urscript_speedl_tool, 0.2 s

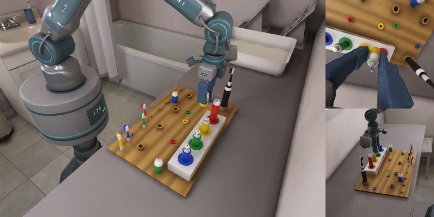R 162 439 581, 1 100 3, 56 -3 83, 27. Camera 616, 0 65 76, 100 0 0

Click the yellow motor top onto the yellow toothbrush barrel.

speedl(in_tool([-0.118, -0.121, 0.020, -0.02, -0.01, 0.00]), a=5)
rq_move(255)
